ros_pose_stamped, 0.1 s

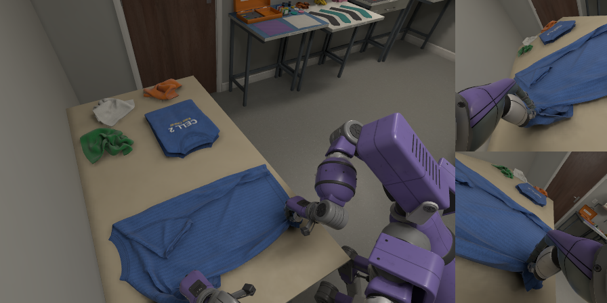R 408 141 847, 2 -1 -100, 92 -38 2, 0, tips 13 49 120, 19 58 125, 3 57 125, -12 52 121. L 473 535 902, 4 -1 -100, -99 10 -4, 0, tips 18 -51 120, 21 -60 127, 4 -49 122, -12 -49 122. Base. Camera 290 654 1697, 43 -53 -73, -76 -65 2
right_pose: {position: {x: 0.4079, y: 0.1408, z: 0.8473}, orientation: {x: 0.831, y: 0.555, z: 0.007, w: 0.010}}
right_gripper: {position: 0.0000}
right_thumb: {thumb_x: 0.0128, thumb_y: 0.0486, thumb_z: 0.1201}
right_index: {index_x: 0.0188, index_y: 0.0578, index_z: 0.1253}
right_middle: {middle_x: 0.0034, middle_y: 0.0572, middle_z: 0.1248}
right_ring: {ring_x: -0.0121, ring_y: 0.0516, ring_z: 0.1213}
left_pose: {position: {x: 0.4731, y: 0.5345, z: 0.9019}, orientation: {x: -0.670, y: 0.742, z: -0.017, w: 0.013}}
left_gripper: {position: 0.0000}
left_thumb: {thumb_x: 0.0179, thumb_y: -0.0508, thumb_z: 0.1202}
left_index: {index_x: 0.0214, index_y: -0.0604, index_z: 0.1269}
left_middle: {middle_x: 0.0036, middle_y: -0.0491, middle_z: 0.1223}
left_ring: {ring_x: -0.0122, ring_y: -0.0494, ring_z: 0.1215}
base: {forward: 0.0000, left: 0.0000, turn_left: 0.000}

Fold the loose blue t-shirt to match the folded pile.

right_pose: {position: {x: 0.4110, y: 0.1395, z: 0.8500}, orientation: {x: 0.832, y: 0.555, z: 0.007, w: 0.010}}
right_thumb: {thumb_x: 0.0193, thumb_y: 0.0733, thumb_z: 0.1055}
right_index: {index_x: 0.0198, index_y: 0.0361, index_z: 0.1154}
right_middle: {middle_x: 0.0047, middle_y: 0.0459, middle_z: 0.1196}
right_ring: {ring_x: -0.0121, ring_y: 0.0519, ring_z: 0.1213}
left_pose: {position: {x: 0.4793, y: 0.5357, z: 0.9140}, orientation: {x: -0.670, y: 0.742, z: -0.017, w: 0.016}}
left_thumb: {thumb_x: 0.0202, thumb_y: -0.0746, thumb_z: 0.1049}
left_index: {index_x: 0.0189, index_y: -0.0327, index_z: 0.1145}
left_middle: {middle_x: 0.0043, middle_y: -0.0445, middle_z: 0.1197}
base: {forward: 0.0002, left: -0.0001, turn_left: 0.000}
